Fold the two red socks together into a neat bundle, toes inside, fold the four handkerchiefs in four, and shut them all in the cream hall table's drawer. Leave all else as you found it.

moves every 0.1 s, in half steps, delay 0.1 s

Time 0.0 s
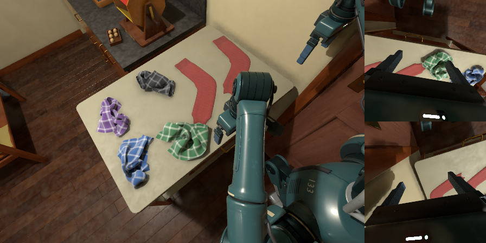C564 R599613366499600501417500445110e613594301 L526624303501600500417501444110e518593231

hold
Re507496499
Re519488498
Re526484498
Re527484499
Re526486500
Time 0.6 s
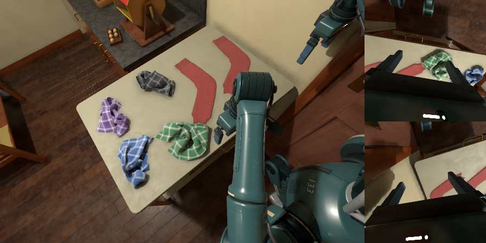C564 R599613366499600501417500445110e616592301 L526624303501600500417500444110e518593231

hold
hold
hold
B501501500
B504506500
B509514500
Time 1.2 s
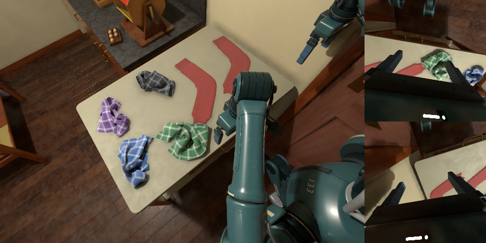C564 R598613366499600501417500445110e619590301 L526624303501600500417500444110e518593232

B515521500
B519527500
B521531500
B521531501
B520530501
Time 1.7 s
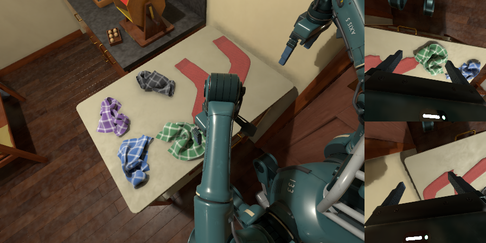C564 R582613366499600501417500445110e605590301 L510624303501600500417500444110e504593232

B518526500
B514520500
B509513500
B504506500
hold
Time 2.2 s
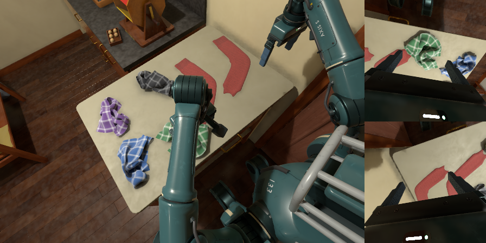C564 R568613366500600501417500444110e590590302 L496624303501600500417501444110e488593232

hold
B501501500
B502503500
B503504500
B503505500
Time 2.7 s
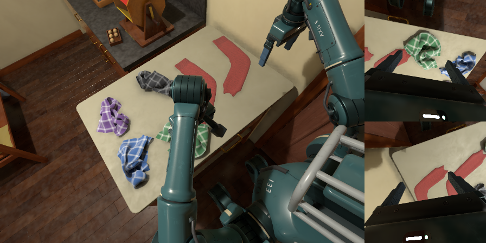C564 R567613366499600501417500444110e589590302 L495624303501600500417501444110e487593232

B504505500
B504506500
B504506500
B504507500
B505507500
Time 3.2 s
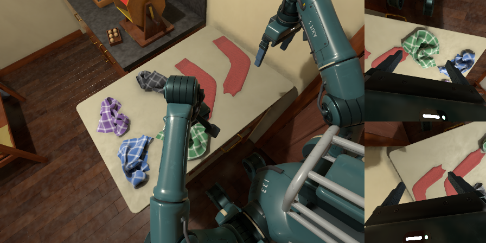C564 R564613366499600501417500444110e585590302 L492624303501600500417500444110e484593232

B505507500
B506508500
B506508500
B506509500
B506509500
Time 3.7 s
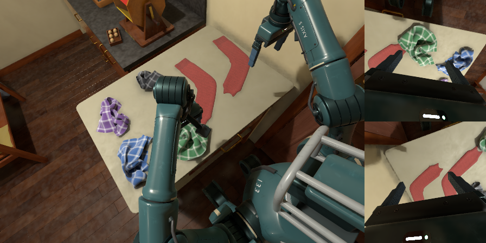C564 R559613367499600501417500444110e580590302 L486624303501600500417501444110e479593232

B506509500
B506509501
B506509500
B506509500
B506508500
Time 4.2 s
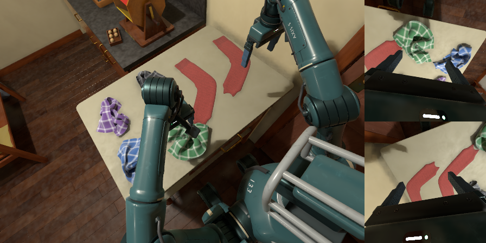C564 R553613367499600501417500444110e574590302 L481624303501600500417501444110e473593232

B506508500
B506508500
B505508500
B505507500
B505507500
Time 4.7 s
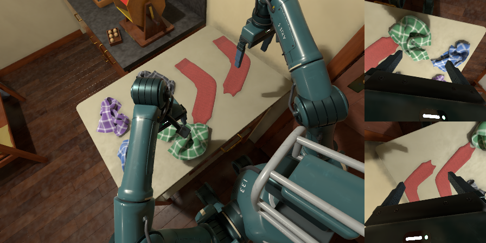C564 R547613367499600501417500444110e569590302 L475624303501600500417501444110e467593232

B504507500
B504506500
B504505500
B503504500
B502504500
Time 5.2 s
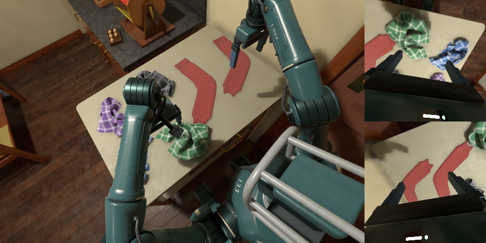C564 R543613367499600501417500444110e565590302 L471624303501600500417500444110e463593232

B502503500
B502503500
hold
hold
hold
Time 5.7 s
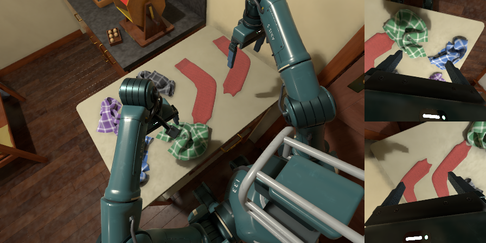C564 R542613367499600501417500444110e563590302 L470624303501600500417501444110e461593232

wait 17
R500498500 L500498500
R500492500e500492500 L500492500e500492500
R500484500e500484500 L500484500e500484500
R500476500e499474498 L500476500e500474500
R500468500e499466498 L500468500e500466500
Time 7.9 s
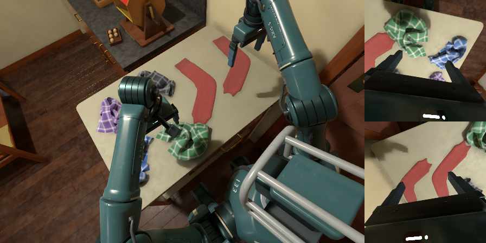C564 R542611367499600501417500444110e563589302 L470622303501600500417501444110e462591232

R500462500e500460500 L500460500e500460500
R500454500e502458503 L500454500e501458502
R500448500e502458506 L500450500e502458503
R500452500e501460504 L500452500e501458502
R500456500e500460500 L500456500e500458500
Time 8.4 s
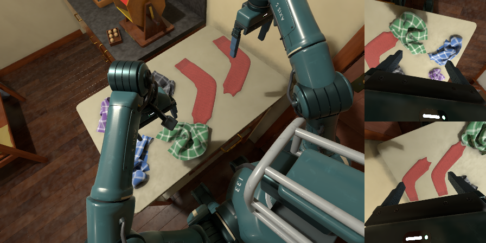C564 R542599367499600501417500444110e563578303 L470611303501600500417501444110e462581232

R500460500e500458500 L500460500e500458500
R500460500e500458500 L500460500e500458500
R500458500e500458500 L500458500e500458500
R500458500e499458498 L500460500e500458500
R500458500e500458500 L500458500e500458500
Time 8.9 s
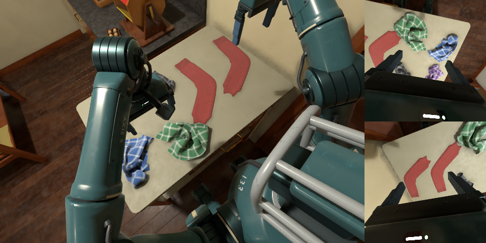C564 R542588367499600501417500444110e563567303 L470599303501600500417501444110e462569232

R500456500e500458500 L500456500e500458500
R500458500e500458500 L500458500e500458500
R500458500e500458500 L500458500e500458500
R500460500e500458500 L500458500e500458500
R500462500e499458498 L500462500e500460500
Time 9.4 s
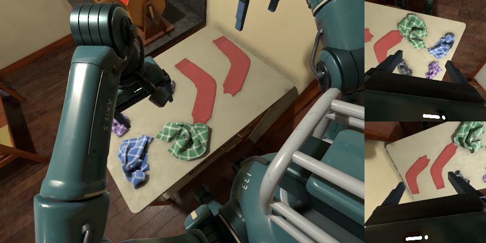C564 R542576367499600501417500444110e563556303 L470587303501600500417501444110e462558232

R500460500e500458500 L500460500e500458500
R500456500e500458500 L500456500e500458500
R500456500e500458500 L500456500e500458500
R500458500e500458500 L500458500e500458500
R500460500e500458500 L500460500e500458500
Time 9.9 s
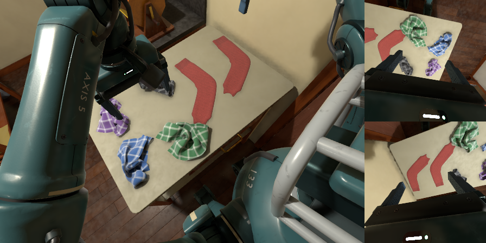C564 R542565367499600501417500444110e563544303 L470576303501600500417501444110e462547232

R500460500e500458500 L500462500e500460500
R500460500e500458500 L500460500e500460500
R500460500e500460500 L500460500e500460500
R500460500e500460500 L500458500e500460500
R500460500e499460498 L500460500e500460500
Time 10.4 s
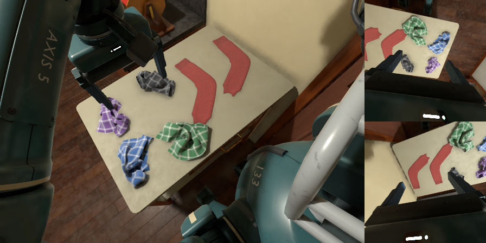C564 R542554367499600501417500444110e563533303 L470565303501600500417500444110e462535232

R500462500e499458498 L500462500e500460500
R500466500e499458496 L500466500e499460498
R500472500e497460492 L500472500e496462498
R500480500e498472494 L500480500e498472497
R500490500e499488498 L500490500e499488498
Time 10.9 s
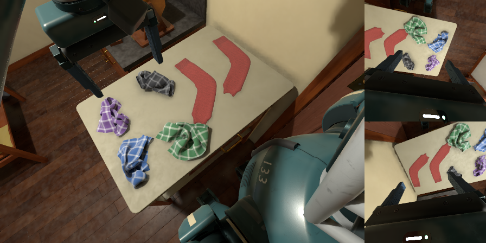C564 R542544367499600501417500444110e563522302 L470555303501600500417500444110e462525232

Re501498502
hold
R500498500
hold
hold
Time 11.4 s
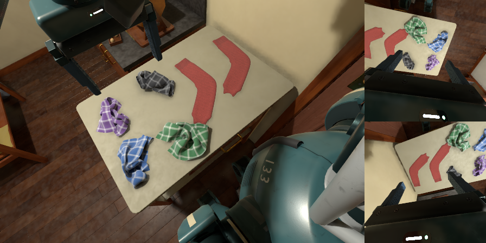C564 R542543367499600501417500444110e563520302 L470554303501600500417501444110e462523232

hold
R501500502
R504500505502502499500
R507498509
R510498510500504497500
R514500515502506496500
R516500518505506496500
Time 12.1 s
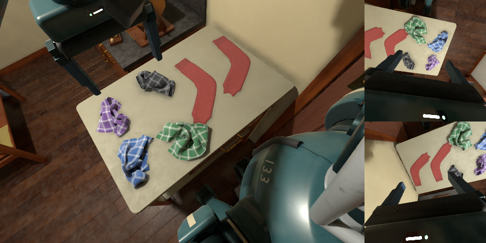C564 R543543368500600501416501446110e563521303 L470554303501600500417501444110e462523232

R519498521504508495500e491506512
R523498523505508494500e488508514
R524500524505510494500e491508515
R528498526505510491500e494508518
R532496528505512491500e495508519
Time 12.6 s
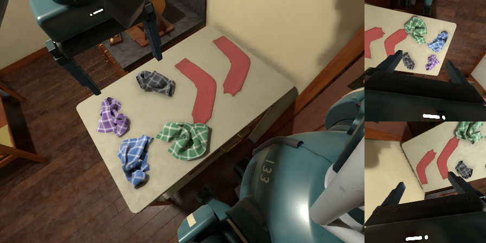C564 R549543374506600505412507453110e561522306 L470554303501600500417501444110e461523232

R535498529507512489500e493510521
R538498529507514487500e492512522
R539496531509514485500e490514523
R542492531508514484500e491514525
R543492530509516483500e490516526
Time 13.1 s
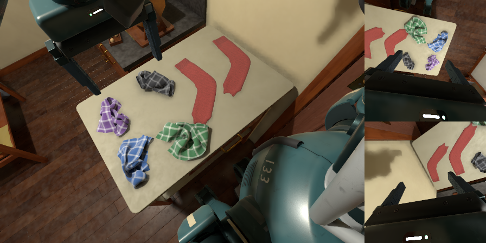C564 R558542382517598510409520464110e559525312 L470554303501600500417501444110e462523232

R545490528510516480500e490518526
R546488527508516478500e489520529
R547486524510516477500e489520529
R546484523510516474500e488522527
R543480520511516471500e488522527
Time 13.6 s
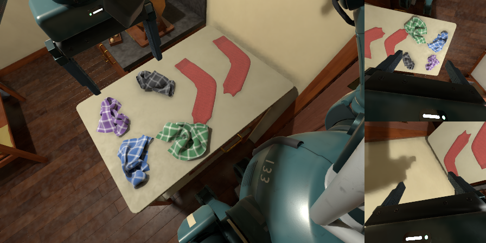C564 R571539390537592514410539481110e557530319 L470554303501600500417501444110e462523232

R540478519509516470500e488526530
R538474516510516467500e486530531
R533472513510516464500e488532530
R526470510511516461500e488532530
R518468506509516460500e488534530
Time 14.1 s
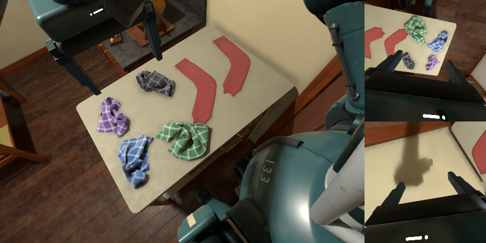C564 R581532394564575514424565499110e553537327 L470554303501600500417500444110e462523232

R511466504508516458500e488536530
R502464503508514455500e486540528
R490464503509514453500e486542528
R478466502508514451500e488544527
R467468500505512448500e487546525
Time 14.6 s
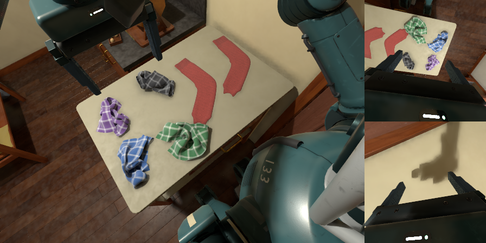C564 R583523395590543508457589515110e550547335 L470554303501600500417500444110e462523232

R456472499504512446500e488548524
R442478500505512445500e493550523
R430486501506510442500e489554521
R420496501505510441500e489556519
R407506501503510439500e492556516
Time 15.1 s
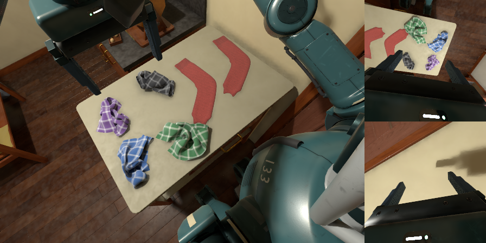C564 R569516395600493498507597522110e547561342 L470554303501600500417500444110e462523232

R403516502501508439500e492560519
R408522503500508442500e495560516
R421522506501510443500e502554519
R442512510504512449500e512542521 Le499496498
R467494513503516455500e520536525
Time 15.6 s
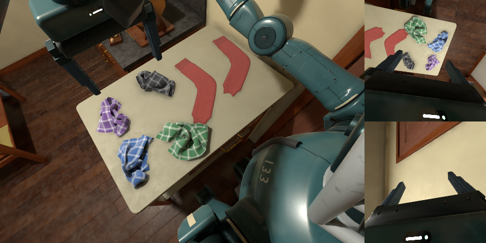C564 R545520396580441490559578521110e546576346 L470554303501600500417501444110e462524232

R497468512503520465500e532524528
R520442510504522469500e542520531
R537418502505520474500e551514536
R543404490506520475500e561506539
R534400476506518475500e565498538
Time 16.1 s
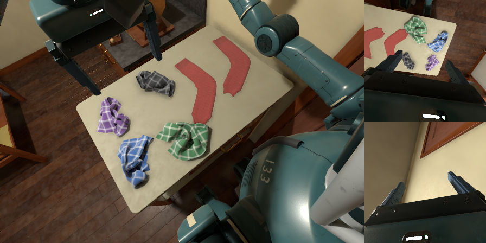C564 R545510398553419475584553510110e555582354 L470554303501600500417501444110e461523232

R520406467505516474500e570496534
R497420464503512468500e572500530
R475438464499512463500e575500528
R453460468495514458500e577502524
R433484476493514452500e578506518
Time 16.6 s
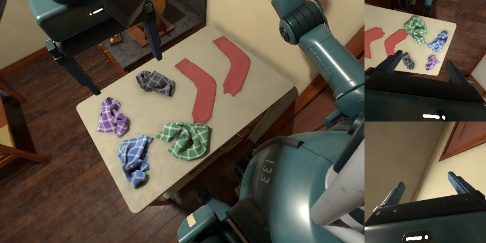C564 R547487390525409466596527498110e573582363 L470554303501600500417501444110e461523232

R419510484489514447500e583502516
R414534494488518446500e587498511
R416554502490524445500e583494506
R417574511493534442500e584492501
R414596523498552438500e585488495
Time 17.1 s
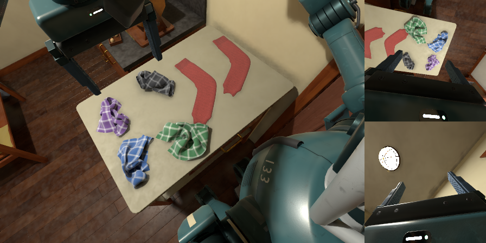C564 R526492387475406475596479482110e595582367 L470554303501600500417501444110e462523232

R407606534508566438500e559490495
R403600538517570444500e523500497
R403586535522564450500e496508501
R407578534523558454500e474516505
R417572537521554458500e464520505
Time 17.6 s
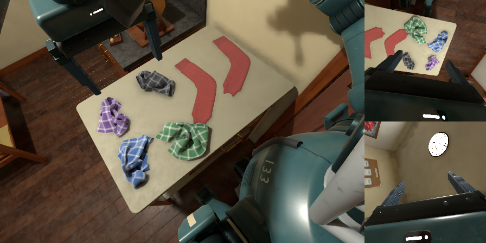C564 R501518396424434500550443435110e606581367 L470554303501600500417501444110e462523232

R423574537519550460500e454528506
R433574537518546461500
R445572540516544462500
R455574540513542462500e458534498
R465576540511538461500e459534496
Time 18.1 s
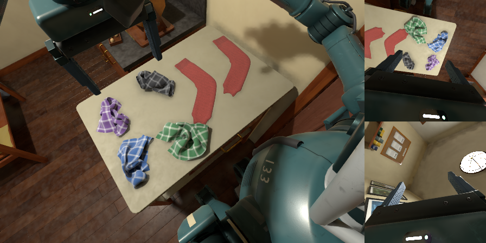C564 R482538406411464529493449414110e595589367 L470554303501600500417500444110e462523232

R475578540509536460500e458536495
R484576538509536460500e461536492
R493578533506534459500e463536491
R501576530503530462500e463532491
R506576528501528462500e466532489
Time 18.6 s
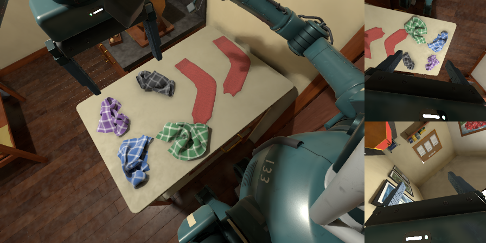C564 R476559416418492557448469420110e584599366 L470554303501600500417500444110e462523232

R511576524499526460500e467530487
R516576521498522461500e469532486
R521572517495520464500e471532485
R525570513491520466500e473528485
R527570509490518467500e476526486
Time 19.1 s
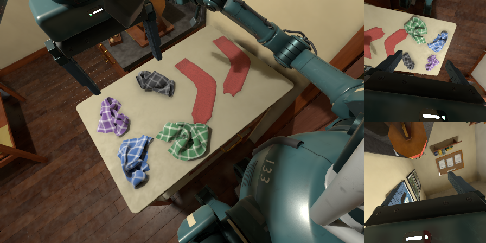C564 R479579422435520573425492435110e576607362 L470554303501600500417500444110e462523232

R531568507487516470500e479524486
R531564504484514472500e479522486
R533560500480512475500e482520486
R533558497478510479500e485518487
R531554494478508482500e487514490
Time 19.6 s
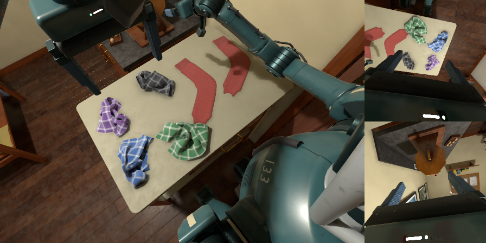C564 R487597424454545577416507446110e571614358 L470554303501600500417501444110e462523232

R529554492476508486500e488512491
R527548492476506488500e488512491
R524542489475506491500e488508491
R523540487477506493500e492508493
R520534487478504494500e494506495
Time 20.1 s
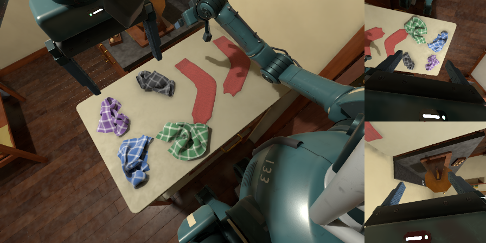C564 R495611421466566567414506450110e568618356 L470554303501600500417500444110e462523232

R519530488481502495500e494506495
R514524489482502496500
R513522490485502497500
R509516493488502497500
R506512495492500499500
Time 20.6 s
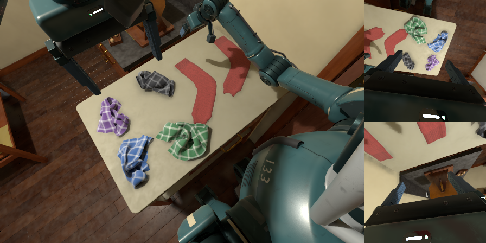C564 R500619418471578555413501451110e567619354 L470554303501600500417500444110e462523232

R504506495
R503504498497500500500
hold
hold
hold
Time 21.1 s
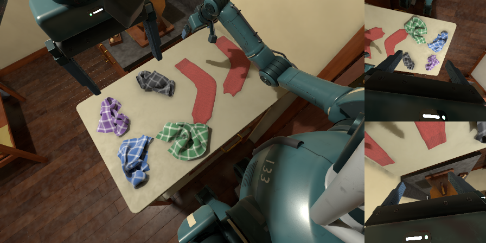C564 R501621417471581551412500452110e567619354 L470554303501600500417501444110e462523232

hold
L502504503502498499500
L505508509503496498500
L508512517502492496500
L512516521502488493500
L516522528505486491500
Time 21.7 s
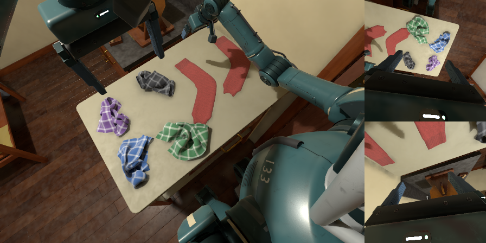C564 R501620417471581551412500452110e567619354 L471556306503600501420503440110e461523233

L522526531507482489500e485512514
L525530536507478487500
L530534542506474482500
L534536544507472479500e486514521
L541538546506468478500e482518522
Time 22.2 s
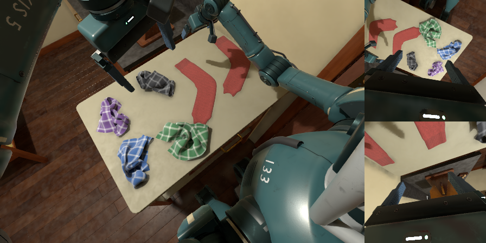C564 R501620417471581551412500452110e567619354 L478564316515599509435516426110e459526237

L545538548505464474500e481520525
L552540551504460469500e481522525
L556540550501458466500e480524526
L560538547498454461500e480526526
L564536549494450456500e478528527
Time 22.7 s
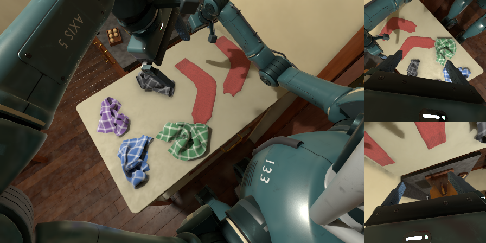C564 R501620417471581551412500452110e567619354 L491575329535591520473531409110e454531244

L565534548490448452500e478532530
L568530546485448448500e478534530
L569526543480446445500e479538529
L570520542476444440500e479540529
L570514542471442434500e478544530
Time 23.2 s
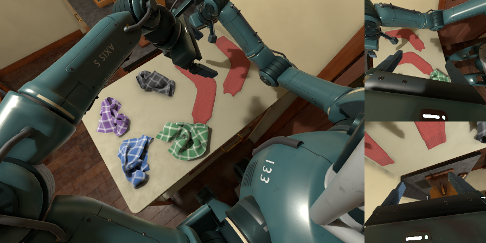C564 R501621417471581551412500452110e567619354 L509583341561572533532515407110e448539252

L569508543468442429500e479546532
L568502541462442425500e482550532
R500500500 L569494540456444418500e484556535
L566484540455448413500e488556537
L558478539457452415500e492556539
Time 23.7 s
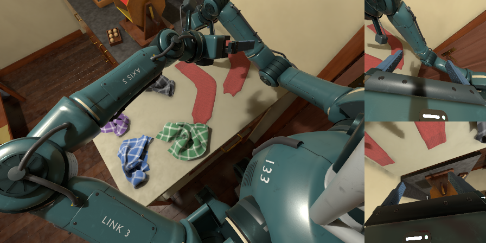C564 R501620417471581551412500452110e567619354 L528584353577538551564450442110e444552261

L550476535459454418500
L542476531461458421500
L533480530464462424500
L524484527463462430500
L513494523462462435500
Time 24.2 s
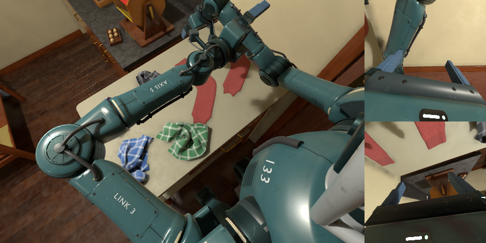C564 R501620417471581551412500452110e567619354 L540578362567506574519402491110e444567272

L503504520462462441500
L490516520460460445500
L479528516457460448500e521552530
L470540513452458451500e517554525
L459554509449458454500e515552519
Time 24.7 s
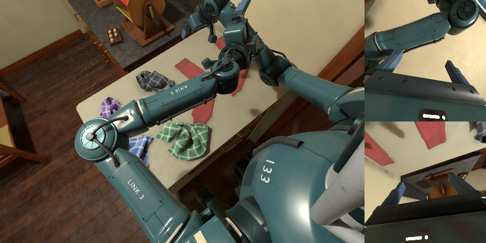C564 R501620417471581551412500452110e567619354 L538583367539510591464410526110e448580281

L454564503448458459500e512548516
L452572494446460463500e514548512
L452576484444460467500e512546509
L455578474444462470500e513542507
L458578469446466473500e510542503
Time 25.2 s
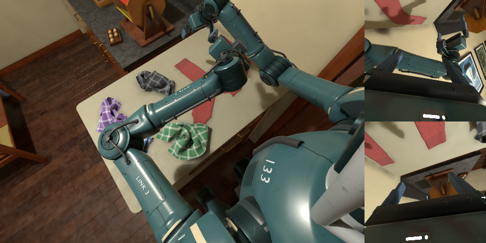C564 R501621417471581551412500452110e567619354 L526601364514548587424449540110e452593285

L463570463449470476500e507538499
L468566456450474481500e506538498
L474558454452478484500e506534498
L479548453457480488500e507526499
L483540455461484489500e507522499
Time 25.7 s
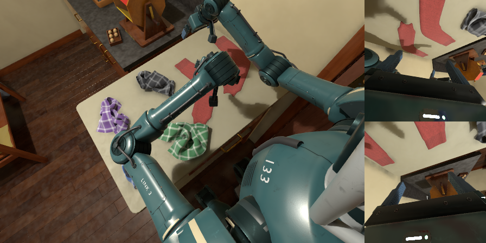C564 R501620417471581551412500452110e567619354 L517619353508581558408484535110e454604284

L486532460467488493500e507520499
L490526465472492494500e506518498
L494518472478494494500e503514498
L494514479484494495500e500510497
L495508486490496497500e502506499
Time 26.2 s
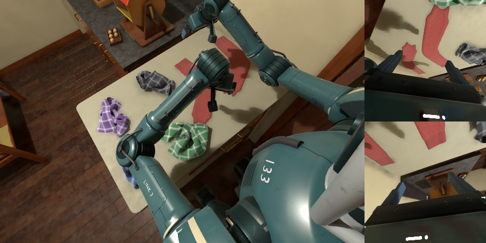C564 R501620417471581551413500452110e567619354 L515625343509593536404498529110e455609284

L497504492494498499500
hold
hold
R515512513499502498493 L511510514500504500492e502490506
R530524525499504498487 L522520526498506501484e508480514
